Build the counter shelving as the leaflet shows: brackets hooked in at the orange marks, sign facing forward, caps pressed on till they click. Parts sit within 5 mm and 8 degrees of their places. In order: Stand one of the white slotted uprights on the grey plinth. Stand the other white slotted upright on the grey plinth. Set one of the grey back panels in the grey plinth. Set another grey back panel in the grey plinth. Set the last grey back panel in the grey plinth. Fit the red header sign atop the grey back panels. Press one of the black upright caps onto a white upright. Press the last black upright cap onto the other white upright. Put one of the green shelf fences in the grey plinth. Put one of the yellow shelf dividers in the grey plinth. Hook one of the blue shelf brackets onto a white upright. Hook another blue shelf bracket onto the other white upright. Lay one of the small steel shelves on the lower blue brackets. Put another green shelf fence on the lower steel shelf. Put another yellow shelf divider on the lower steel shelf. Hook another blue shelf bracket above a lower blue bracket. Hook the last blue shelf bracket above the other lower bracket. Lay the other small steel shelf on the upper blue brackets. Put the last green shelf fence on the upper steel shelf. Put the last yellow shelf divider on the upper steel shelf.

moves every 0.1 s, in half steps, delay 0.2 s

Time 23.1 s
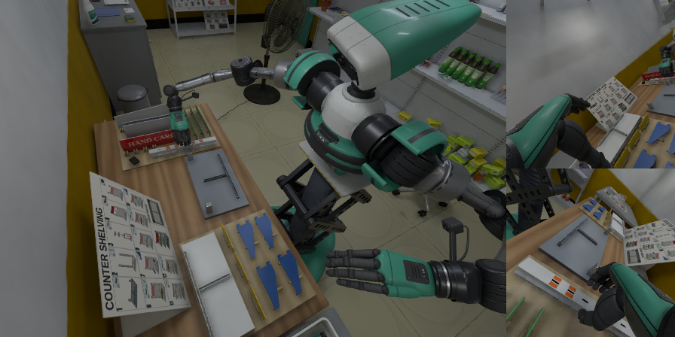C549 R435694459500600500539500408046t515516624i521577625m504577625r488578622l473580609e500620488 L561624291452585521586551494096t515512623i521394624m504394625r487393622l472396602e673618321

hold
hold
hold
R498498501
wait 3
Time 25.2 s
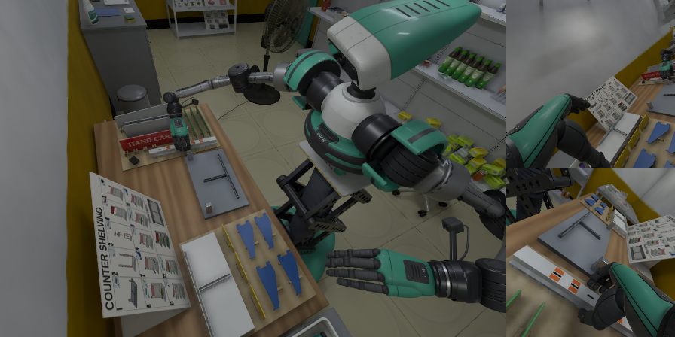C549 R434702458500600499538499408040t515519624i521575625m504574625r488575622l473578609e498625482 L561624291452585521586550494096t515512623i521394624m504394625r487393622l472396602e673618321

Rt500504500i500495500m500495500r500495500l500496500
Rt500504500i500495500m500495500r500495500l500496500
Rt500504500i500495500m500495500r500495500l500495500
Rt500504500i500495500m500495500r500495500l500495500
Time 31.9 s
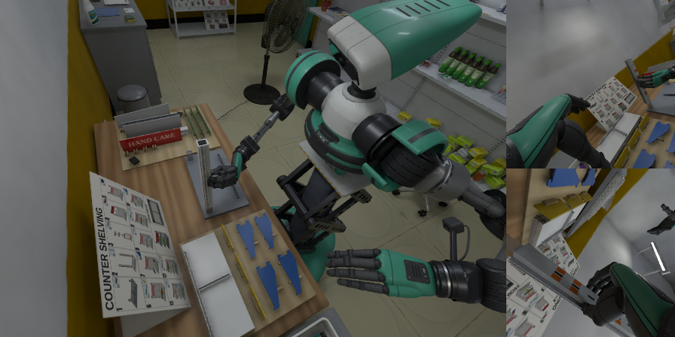C549 R476656372409492459541498409020t514529624i520564625m504564626r488565622l472561609e548662488 L562624291452585521586550494096t515512623i521394624m504394625r487393622l472396602e673618321

R498500501t504534486m501489495
R499490503
R499482503
R500476500
R502482499
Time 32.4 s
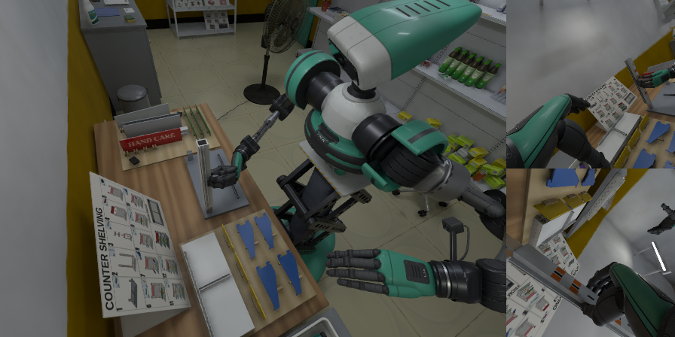C549 R476656372409493459541499409020t515529624i520564625m504564625r488564622l472561609e548661489 L562624291452585521586550494096t515512623i521394624m504394625r487393622l472396602e673618321

R502490499
hold
hold
R500500500504500501500
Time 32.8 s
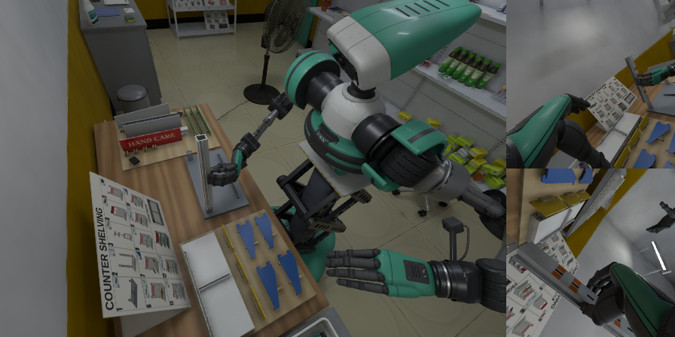C549 R476653372409493459541499409020t516529624i521564625m504564625r488563621l472561609e546661489 L561624291452585521586550494096t515512623i521394624m504394625r487393622l472396602e673618321

R501502502507502502500
R501502502509502503500
R500502500508500504500
R500500500505500503500
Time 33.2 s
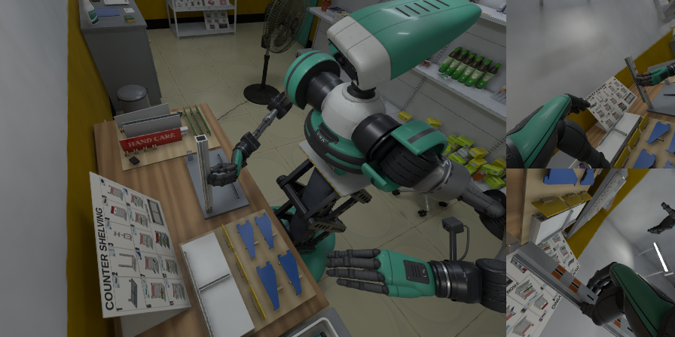C549 R476653372409494459541501409020t516529624i521564625m504564625r488563621l472561609e545660489 L561624291452585521586550494096t515512623i521394624m504394625r487393622l472396602e673618321

hold
hold
hold
hold
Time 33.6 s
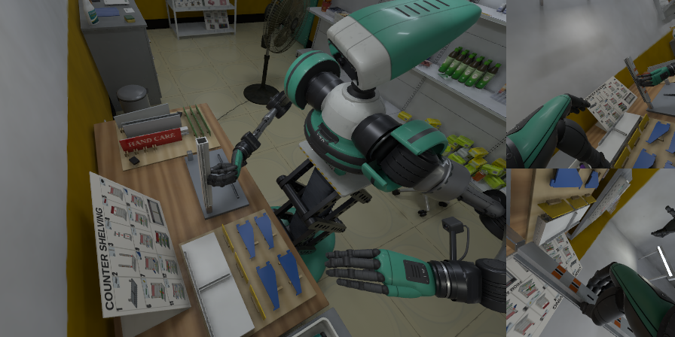C549 R476654372409494460540505409020t516529624i521564625m504564625r488563621l472561609e544660490 L561624291452585521586550494096t515512623i521394624m504394625r487393622l472396602e673618321

R502506499
R503514501
R503518501
R502514499
R500508500
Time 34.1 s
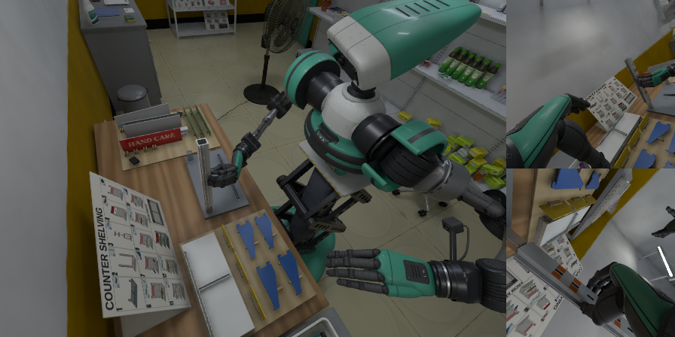C549 R476655372409495460540505409020t516529624i521564625m504564625r488563621l472561609e545660490 L561624291452585521586550494096t515512623i521394624m504394625r487393622l472396602e673618321

Rt500534485m500490496r500496499
hold
R502498499
R502502499
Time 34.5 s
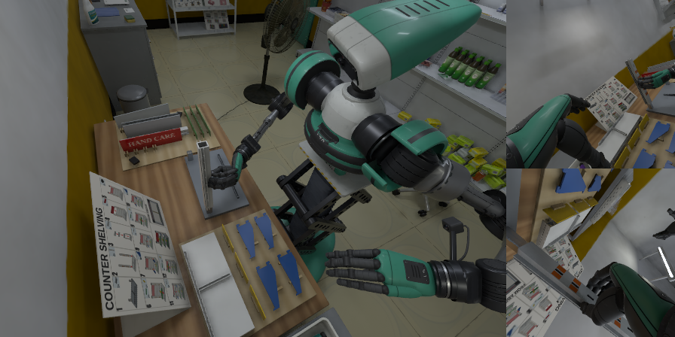C549 R476658372409494460540505409020t516529624i521564625m504564625r488563621l472561609e546661489 L561624291452585521586550494096t515512623i521394624m504394625r487393622l472396602e673618321

R502518499
R500536500
R500544500
R502540499
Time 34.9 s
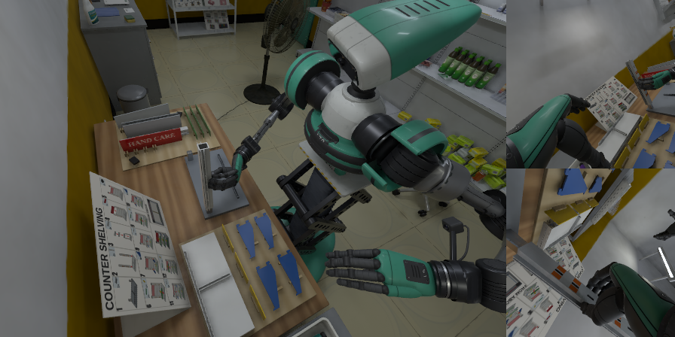C549 R476660372409494460540505409020t516529624i521564625m504564625r488563622l472561609e547661489 L561624291452585521586550494096t515512623i521394624m504394625r487393622l472396602e673618321

R502530499
R502522499
R500510500
R500504500
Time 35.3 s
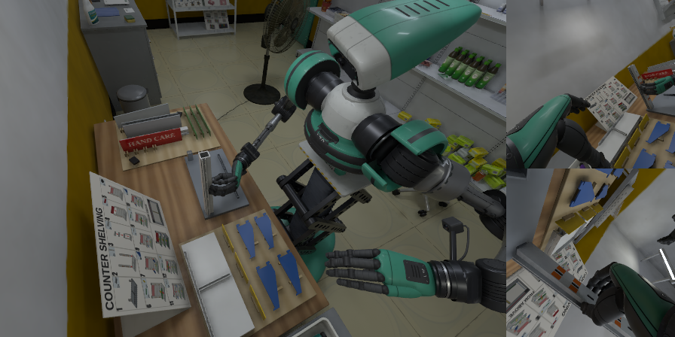C549 R476668372409494460540505409020t516529624i521564625m504564625r488563622l472561609e551663487 L561624291452585521586550494096t515512623i521394624m504394625r487393622l472396602e673618321

R500500500501500497500
hold
hold
Rt499526490i500485495m501492497r500497499
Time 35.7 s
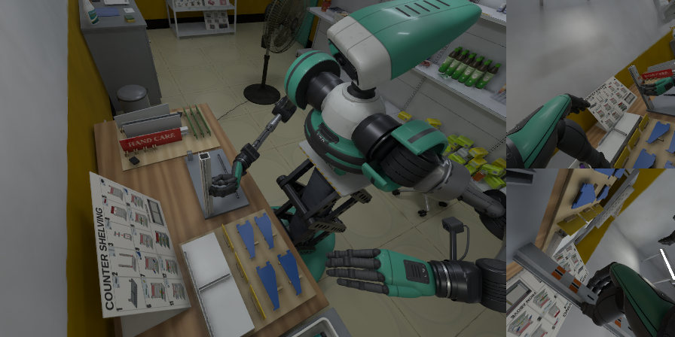C549 R476669372409495460540505408020t516529624i520564625m504564625r488563622l472561609e551663487 L561624291452585521586550494096t515512623i521394624m504394625r487393622l472396602e673618321

Rt500509498i500495499m500497499r500499500
Rt500499500i500501500m500501500r500501500l500501500
R500502500t500499500i500501500m500501500l500502500
Rt500499500i500502500m500502500r500502500l500503500
Rt500499500i500502500m500503500r500503500l500503500
Rt500495500i500505500m500506500r500506500l500507500
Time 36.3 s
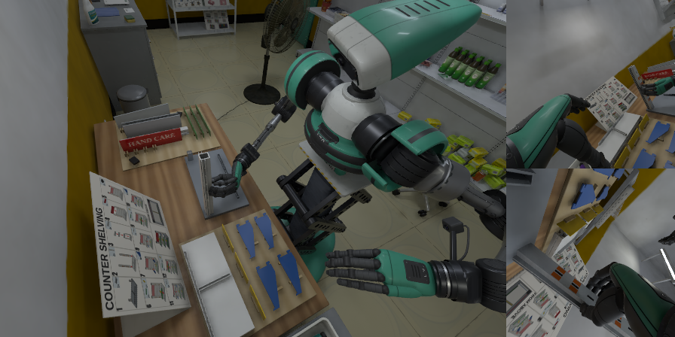C549 R476669372409495460540505408024t516526624i521566626m504565625r488564622l472562609e551663487 L562624291452585521586550494096t515512623i521394624m504394625r487393622l472396602e673618321

Rt500489500i500510500m500510500r500511500l500512500
Rt500485500i500514500m500514500r500515500l501515500
Rt500489500r500512500l500515500
Rt500495500
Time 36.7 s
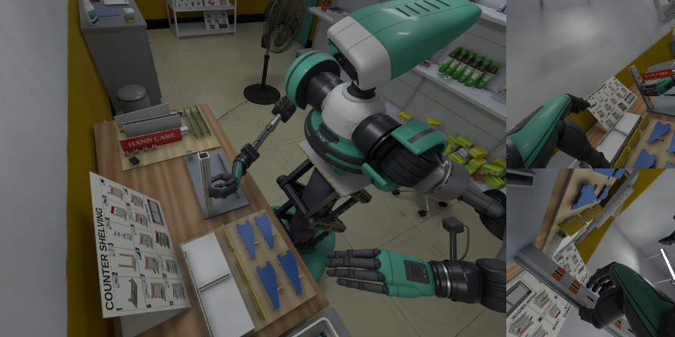C549 R476669372409495460540506409040t515519625i521574626m504574625r487573622l472573610e551663487 L562624291452585521586550494096t515512623i521394624m504394625r487393622l472396602e673618321

hold
hold
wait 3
R520500508
R539500516
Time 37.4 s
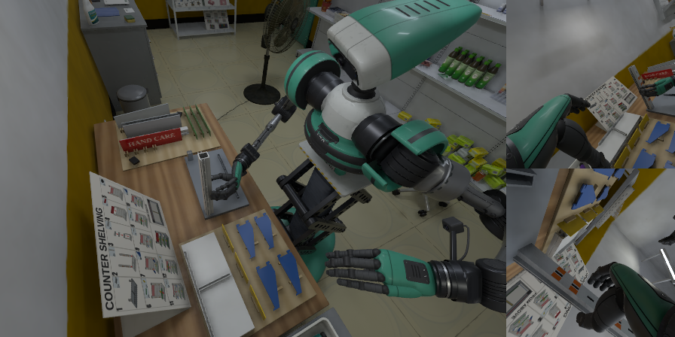C549 R476669372409495460540506409056t515511625i521582626m504582625r487583622l472585610e551663487 L562624291452585521586550494096t515512623i521394624m504394625r487393622l472396602e673618321

R559500527
R567500530498500501500
R558502527
R542502518
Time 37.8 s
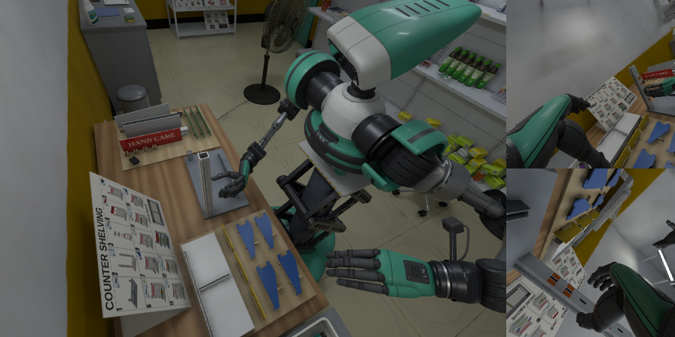C549 R485669376409496460540506409056t515511625i521582626m504582625r487583622l472585610e558662489 L561624291452585521586550494096t515512623i521394624m504394625r487393622l472396602e673618321

R520500508
hold
R500498500
hold
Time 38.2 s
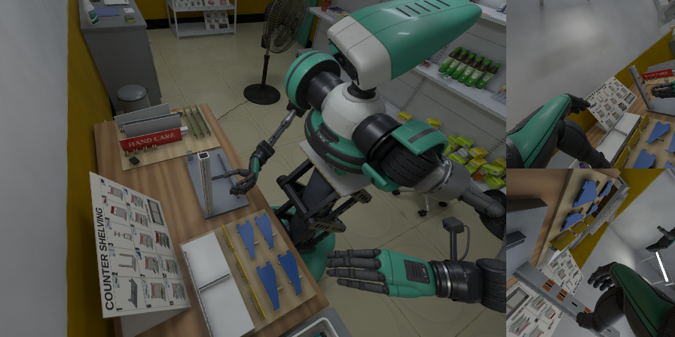C549 R492670379409495460540505409056t515511625i521582626m504582625r487583622l472585610e569658492 L562624291452585521586550494096t515512623i521394624m504394625r487393622l472396602e673618321

hold
R500500500t500498500i501504500m500502500r500499500
Rt500491501i501511501m501508501r500484495l501495500
Rt500483500i502519500m501516501r501468480l504473493
Rt500481499i502518499m502520500r502461457l507455471
Rt500486498i502511498m502516499r502475455l505464456
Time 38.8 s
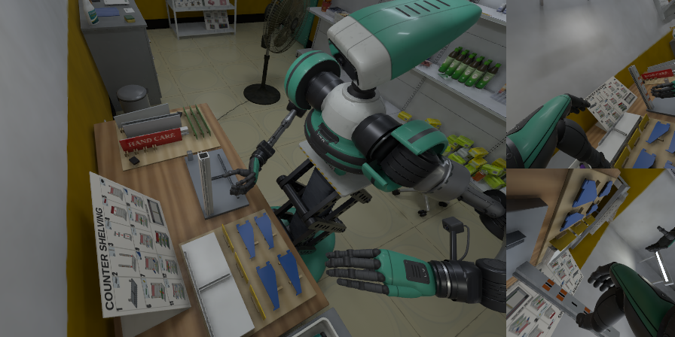C549 R492670379409495460540505409063t515508625i521587626m504585626r487578621l472583610e569658492 L562624291452585521586550494096t515512623i521394624m504394625r487393622l472396602e673618321

Rl502484461
Rl500499482
Rl501500495
Ri500501500r500500498l501500498 B500499500
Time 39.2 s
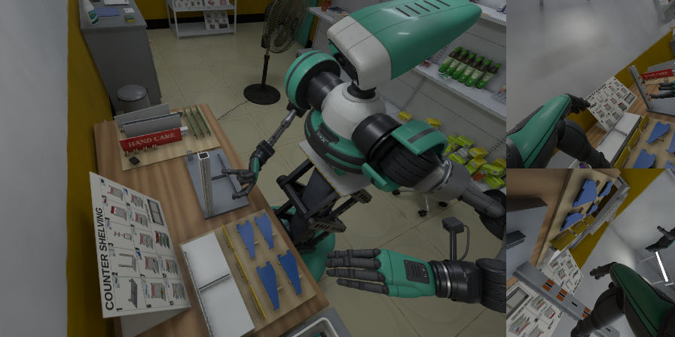C549 R492670379409495460540505409096t515488623i524605625m506606626r490540572l478538568e569659492 L562624291452585521586550494096t515512623i521394624m504394625r487393622l472396602e673618321

B500493500
Rr500500498l500500498 B501480499
Rr500500498 B501466499
Rl500500499 B500456498
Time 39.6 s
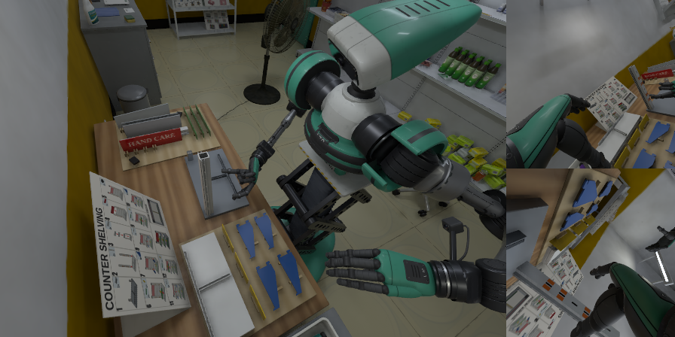C549 R492670379409495460540506409096t515488623i524605625m507607626r490540569l479538562e568659493 L561624292452585521586550494096t515512623i521394624m504394625r487393622l472396602e672618321

Rr500501499l500501499 B500450498
B501449498
B501454499
B500464499
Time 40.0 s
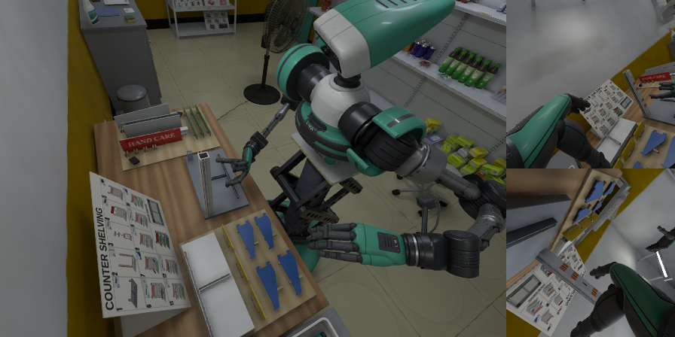C549 R484670395408495460539505408096t515488623i524604625m507607626r490540567l479539560e562659508 L553623307452585521586550493096t515512623i521394624m504394625r487393622l472396602e665618336

B500476499
hold
hold
hold
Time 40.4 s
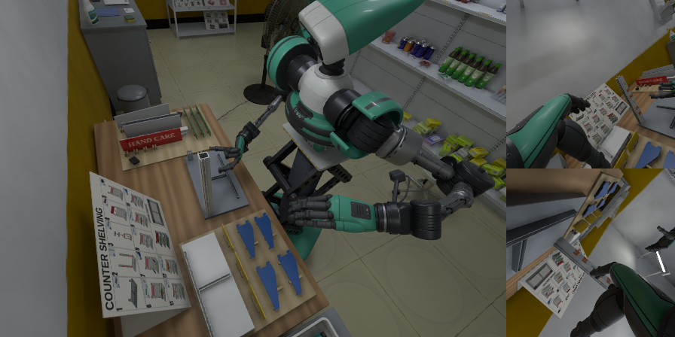C549 R477670409408495460539505408096t515488623i524604625m507607626r490540566l478539560e555658522 L545623322452585521586550493096t515512623i521394624m504394625r487393622l472396602e657618349

hold
hold
hold
hold
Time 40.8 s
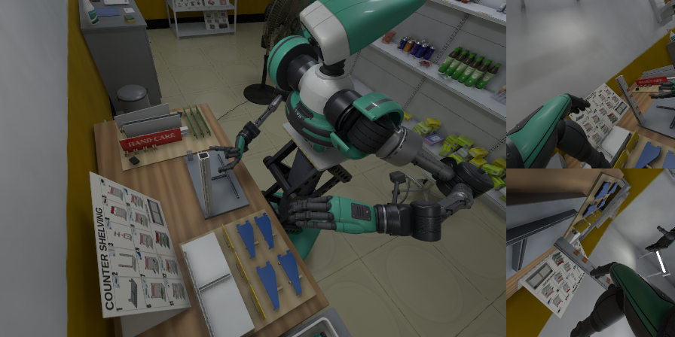C549 R477670409408495460539506408096t515488623i524604625m507607626r490540566l478539560e555659522 L546624320452585521586550493096t515512623i521394624m504394625r487393622l472396602e657618349

hold
hold
hold
hold
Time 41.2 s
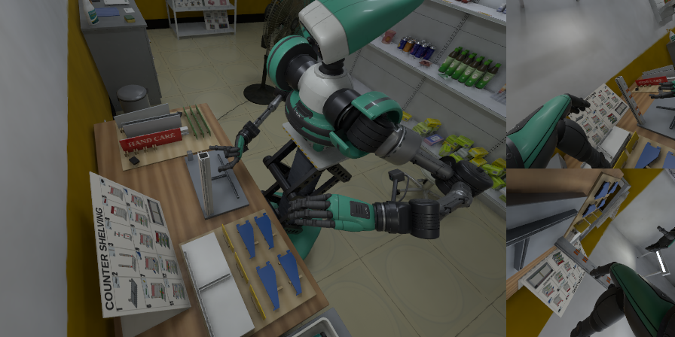C549 R477670409408495460539505408096t515488623i524604625m507607626r490540566l478539560e555659522 L546624321452585521586550493096t515512623i521394624m504394625r487393622l472396602e657618350

hold
hold
hold
hold
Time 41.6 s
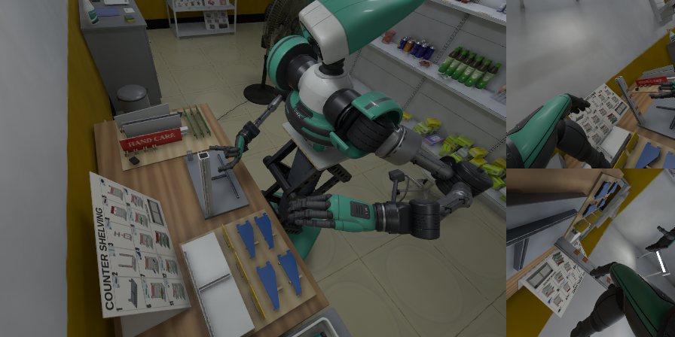C549 R477670409408495460539505408096t515488623i524604625m507607626r490540566l478539560e555659522 L546624321452585521586550493096t515512623i521394624m504394625r487393622l472396602e657618349

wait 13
R477498508499508492500t500509502i500495501m500495500
R453498516501516483500t500514502i500490501m500490500
R422496526502526474500t500515501i500490500m500489500
R402496535502532468500t500510500i500494499m500489500
R387494542498538463500t499509499i500493499m500489500
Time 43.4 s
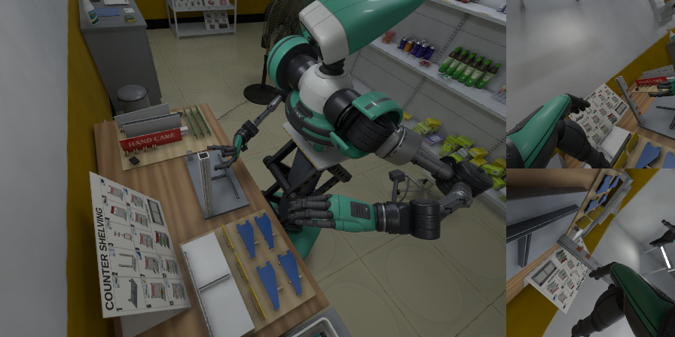C549 R472670411406500465535503406089t515496625i524598627m507601626r490540566l478539560e554659521 L546624321452585521586550493096t515512623i521394624m504394625r487393622l472396602e657618349

R383494547496542461500t499511500i500490500m500488500
R382494552494546462500t500512500i500489500m500488500
R386494555490550465500t500511500i500489500m500488500
R391494559485552467500t500509500i500489500m500488500
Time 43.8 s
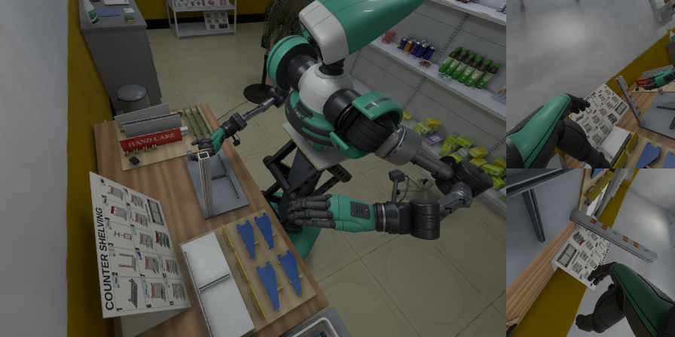C549 R451670420403523489510496401062t515510624i523587626m507587626r490540566l478539560e545664516 L546624321452585521586550493096t515512623i521394624m504394625r487393622l472396602e657618349

R396496562482554470500t500509500i500488500m500487500e473534406
R403496562480554473500t500509500i500487500m500487500e471530400
R409496562479556475500t500510500i500489500m500494500e456518413
R416496564477556480500t500504500m500495500e447506436
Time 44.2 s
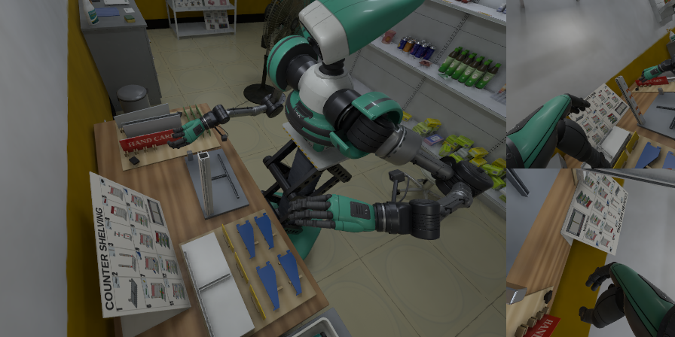C549 R429670434413546518473487404035t515522625i523573626m507571626r490540566l478539560e537670501 L546624321452585521586550493096t515512623i521394624m504394625r487393622l472396602e657618349

R422496564475556483500t500504500e441496454
R430496563474556485500t501505499i500496499m500495499r500500499l500500499e440490465
R436494561473558490500t500502500i500499500m500499500e440486472
R442496559472558492500l501500500e442482477
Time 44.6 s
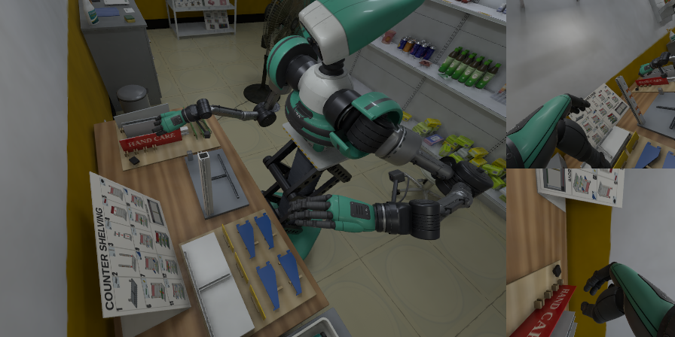C549 R413670447433563538438479425017t515530625i523562626m507563626r490540566l478539560e527672488 L546624321452585521586550493096t515512623i521394624m504394625r487393622l472396602e657618349

R446496558472558492500m500501500e444480472
R451496556471556495500i500501500e444478479
R457498554472556497500e451478472
R462498551473558501500e453476478
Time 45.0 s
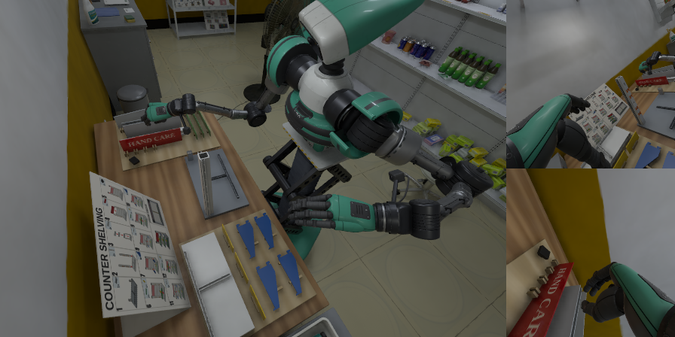C549 R402670460455576547413473460014t515532625i524561626m507561626r490540566l479539559e515669482 L546624321452585521586550493096t515512623i521394624m504394625r487393622l472396602e657618350

R467496547471558501500e453472480
R473496547472558503500e458474476
R477498544472556505500e461472477
R482502540474556504500e460470486
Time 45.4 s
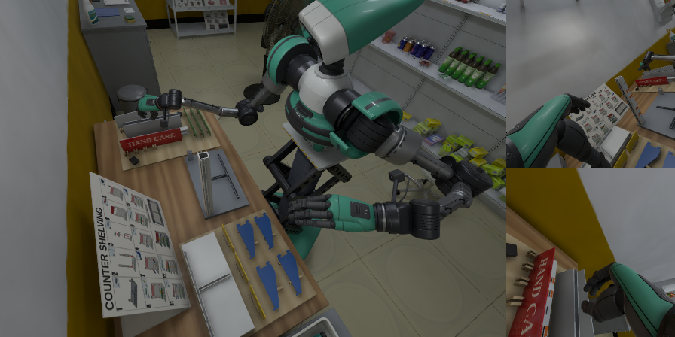C549 R395670470474586543405470503014t515532625i524561626m507561625r490540566l479539560e505664478 L546624321452585521586550493096t515512623i521394624m504394625r487393622l472396602e657618349

R484502539475558506500e460468486
R489506535475558506500
R491506530475556508500
R496508527477554508500e467468490
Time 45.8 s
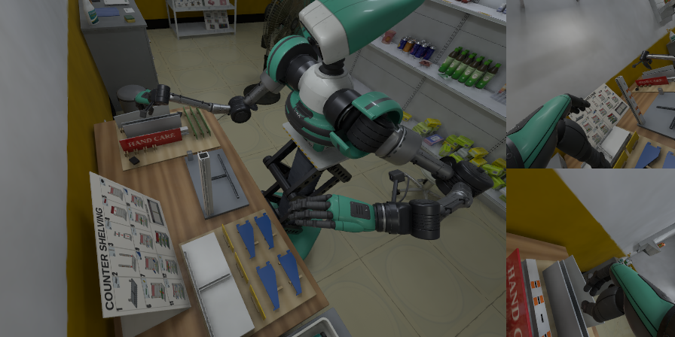C549 R391670478487593533416472546014t515532625i524561626m507561625r490540566l479539560e497658474 L546624321452585521586550493096t515512623i521394624m504394625r487393622l472396602e657618349

R498510526479552507500e468468500
R498522526481546506500
R499536522485538505500
R500544513491524503500
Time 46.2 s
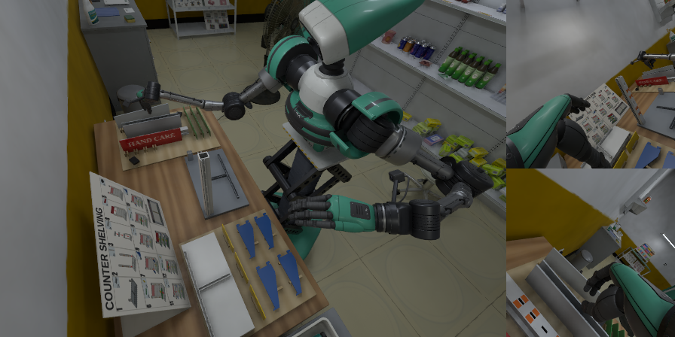C549 R390673483492597521441478578015t515532625i524561626m507561625r490540566l479539560e490652471 L546624321452585521586550493096t515512623i521394624m504394625r487393622l472396602e657618349

R499542504
R500528500
hold
hold
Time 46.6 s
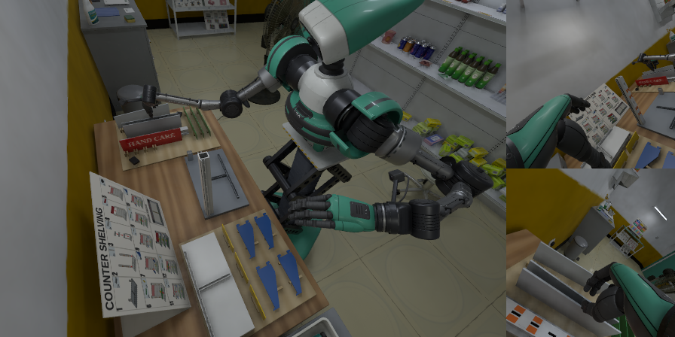C549 R390681486493599514458484589015t515532625i524561626m507561625r490540566l479539560e488649470 L546624321452585521586550493096t515512623i521394624m504394625r487393622l472396602e657618349

hold
R504516492506502504500
R506532487509504508500
R505536490506502506500
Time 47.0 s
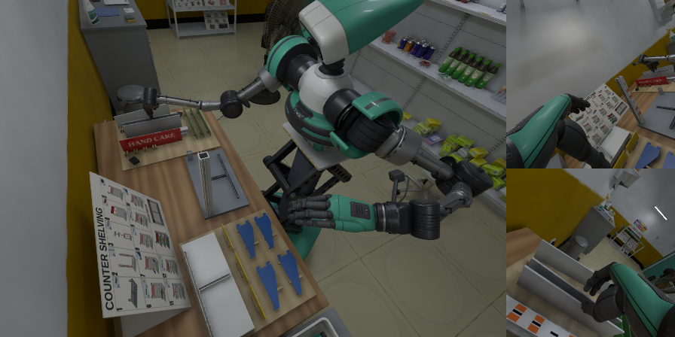C549 R390682486493599515457484589015t515532625i524561626m507561625r490540566l479539560e489650470 L546624321452585521586550493096t515512623i521394624m504394625r487393622l472396602e657618349

R501524496
R501518497501500502500
R501516497e500502506
R503514495e499500511
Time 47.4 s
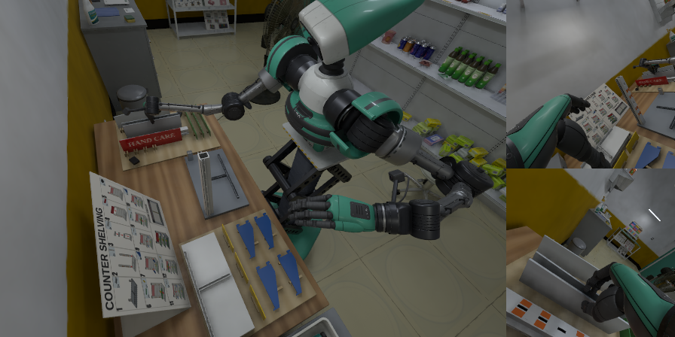C549 R391688484489598519459479589015t515532625i524561626m507561625r490540566l479539560e491651470 L546624321452585521586550493096t515512623i521394624m504394625r487393622l472396602e657618349

R503510497e497500511
hold
hold
hold
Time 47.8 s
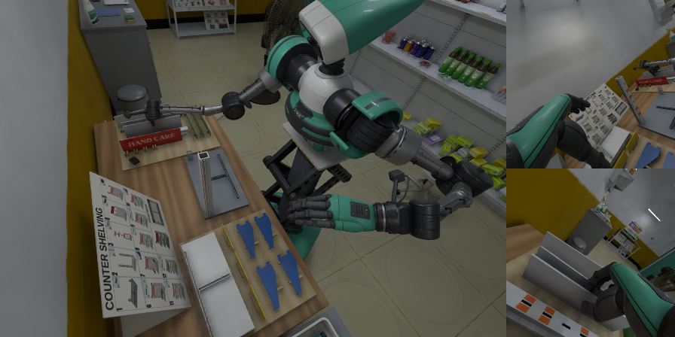C549 R391691483489598519460478589015t515532625i524561626m507561625r490540566l479539560e491652471 L546624321452585521586550493096t515512623i521394624m504394625r487393622l472396602e657618349

hold
Rt500507500i500494500m500495500
hold
Rt500507500i500494500m500495500
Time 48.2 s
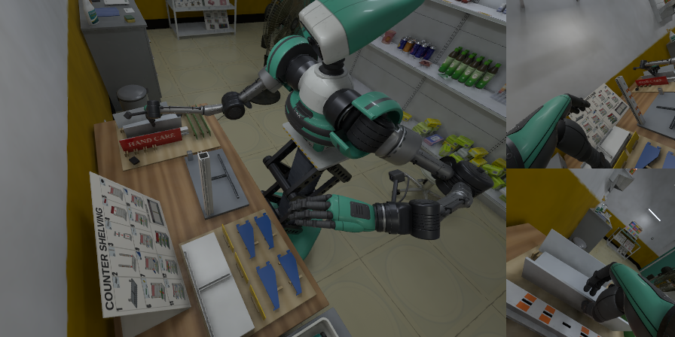C549 R391691483489598519460478589015t515532625i524561626m507561625r490540566l479539560e491652471 L546624321452585521586550493096t515512623i521394624m504394625r487393622l472396602e657618349

Rt500507500i500494500m500495500
Ri500494500m500495500
R500500500t500504499i500497499m500499500
Rt501511496i499495498m499497498l500500499
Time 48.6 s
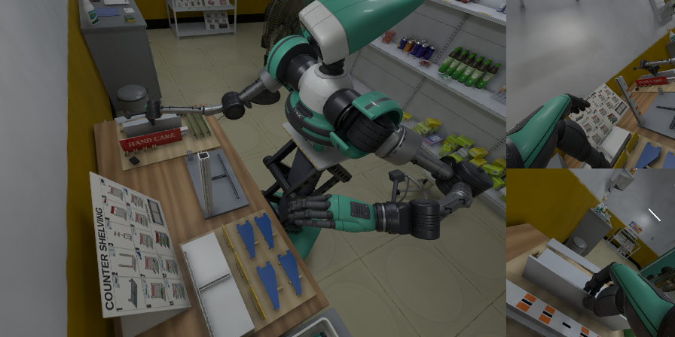C549 R391691483489598519460478589002t515539625i524555626m507556626r490540566l479539560e491652471 L546624321452585521586550493096t515512623i521394624m504394625r487393622l472396602e657618349

Rt502518493i498492496m499494496r500500497l500500497
Rt503523490i497492495m499492495
Rr500500497l501500497
Ri497491495r500500497l501501498
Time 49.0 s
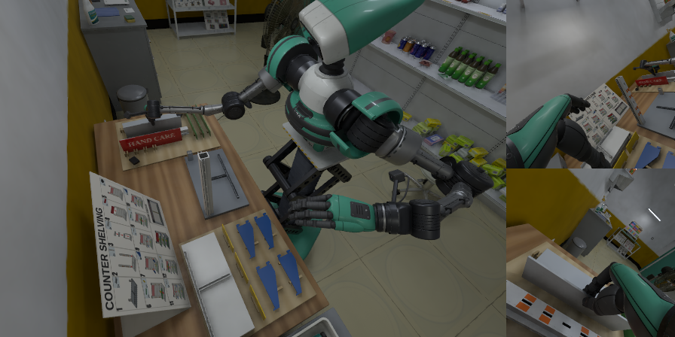C549 R391691483489598519460478589000t515539625i524552626m506554625r490540565l479539558e491652471 L546624321452585521586550493096t515512623i521394624m504394625r487393622l472396602e657618349

R500500500t503520492l501501498
Ri498489496r500500497l500500498
hold
Rr500501497l500500498
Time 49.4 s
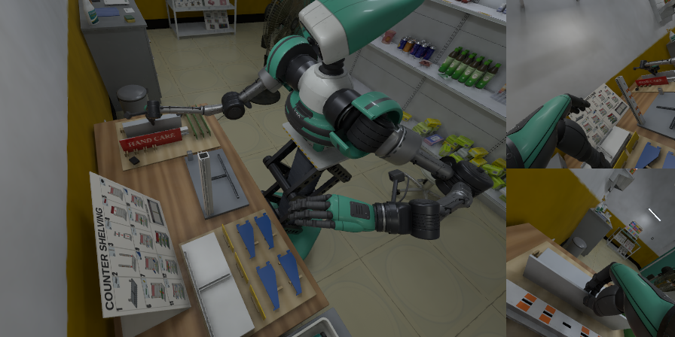C549 R391691483489598519460478589000t515541624i523554626m506555625r490540561l479540555e491652471 L546624321452585521586550493096t515512623i521394624m504394625r487393622l472396602e657618349

hold
R502498499
R502480499r500501498l500501498
R501456497
R501434497
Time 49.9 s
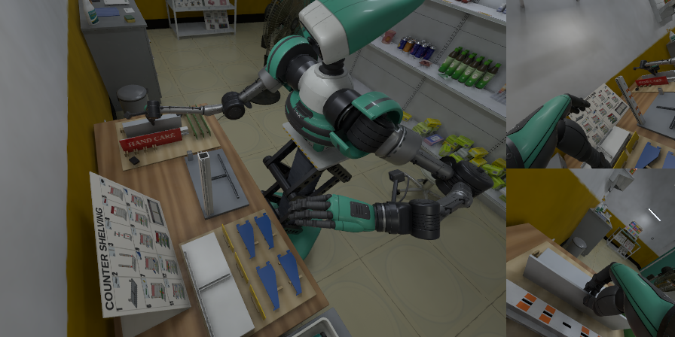C549 R391691483489598519460478589000t515541624i523554626m506555625r490541558l479540553e491652471 L546624321452585521586550493096t515512623i521394624m504394625r487393622l472396602e657618349

R501424496t502519492r499502499l500501500
R503420495
R505418496500498500500
R522416508501486504500
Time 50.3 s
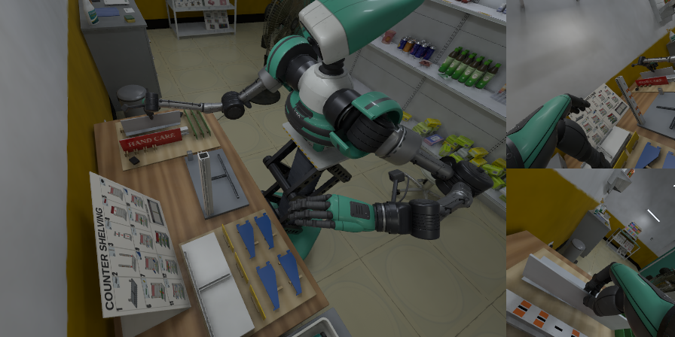C549 R392680483489598519460478589000t515541624i523554626m506555625r490542556l478541551e490651471 L546624321452585521586550493096t515512623i521394624m504394625r487393622l472396602e657618349

R542414520503470508500
R564426533506454511500
R575438540506444513500
R580462545505442515500
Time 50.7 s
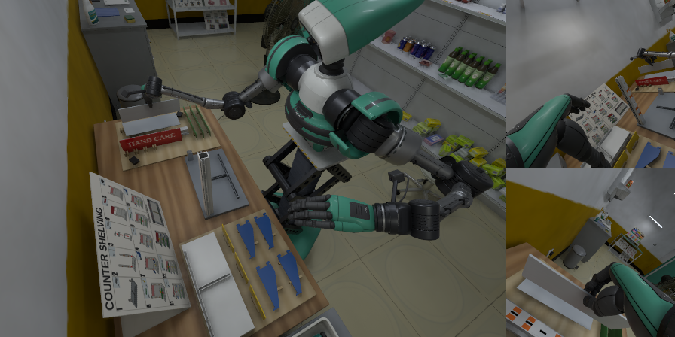C549 R396663484484597518452476584000t514541624i523554626m506555625r490543556l478542551e493654475 L545624321452585521586550493096t515512623i521394624m504394625r487393622l472396602e657618349

R581482547505442515500e615550597
R581498547505442515500
R581500547505440515500
R581502547505440515500
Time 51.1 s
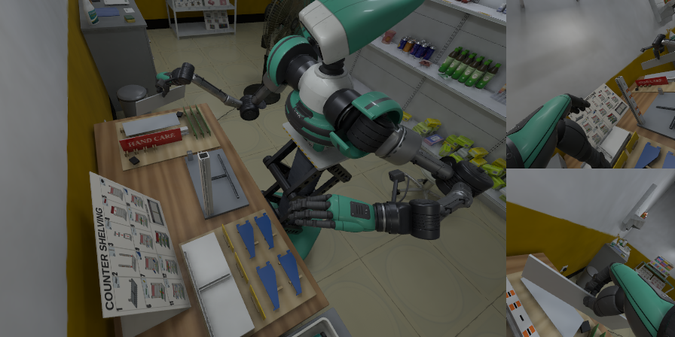C549 R411654492468594513426466559000t514541624i523554626m506555625r490543556l478542551e512666492 L546624321452585521586550493096t515512623i521394624m504394625r487393622l472396602e657618349

R582502549506442517500
R580504549504442518500
R578510550503442516500
R573528547503448514500
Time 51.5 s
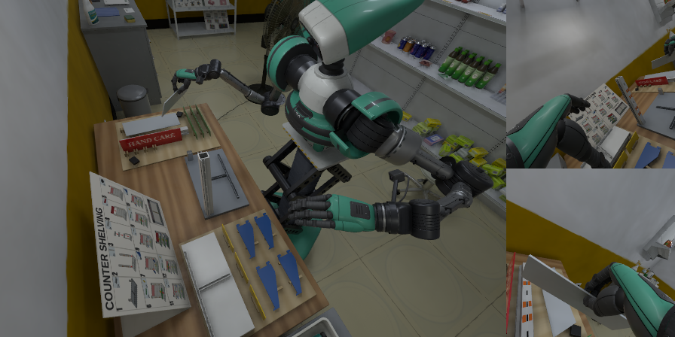C549 R427654501454589502414455522000t514541624i523554626m506555625r490543556l478542551e540668508 L546624321452585521586550493096t515512623i521394624m504394625r487393622l472396602e657618349

R565548544503454514500e611424554
R556566542502460512500e584438531
R551578540502464512500e555466507
R543584534501470510500
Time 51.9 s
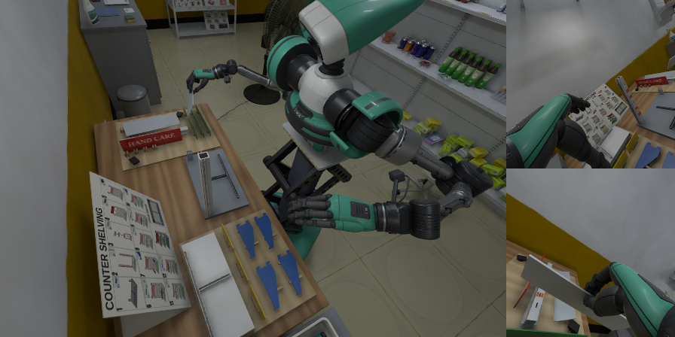C549 R441659508448584487417446487000t514541624i523554626m506555625r490543556l478542551e567655522 L546623321452585521586550493096t515512623i521394624m504394625r487393622l472396602e657618349

R532586527501476508500
R520576515499484504500
R510562505
R504538499500498500500
